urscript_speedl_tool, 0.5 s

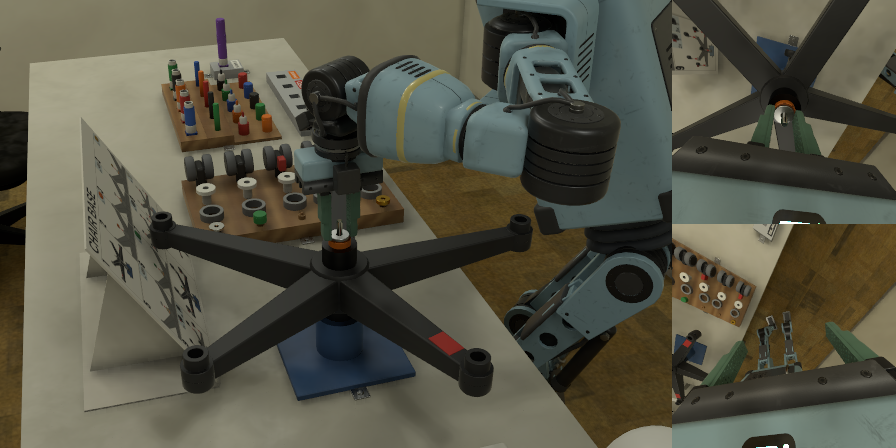R 174 349 1695, 0 100 0, 51 0 86, 110. L 3 613 1008, 1 100 -1, 95 0 30, 26. Base. Camera 803, 0 52 86, 100 0 0

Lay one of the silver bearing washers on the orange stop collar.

speedl(in_tool([0.000, 0.000, 0.000, 0.00, 0.00, 0.00]), a=5) # right
rq_move(0) # right
speedl(in_tool([0.000, 0.001, 0.003, 0.00, 0.00, 0.00]), a=5) # left
rq_move(168) # left
set_base([0.000, 0.000, 0.000])
